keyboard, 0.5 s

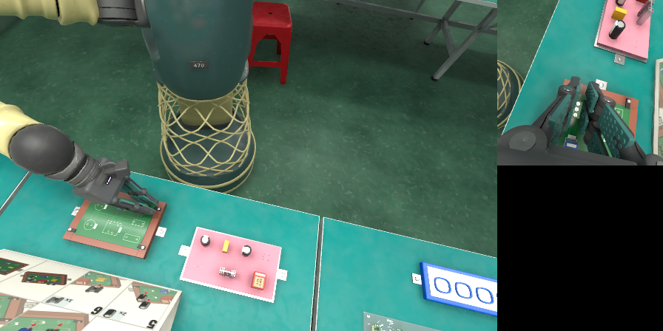R -200 592 217, 54 83 -11, -21 1 -98, 11. Camera 1429, 7 87 49, 100 -8 0

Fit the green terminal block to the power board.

> f4 x11
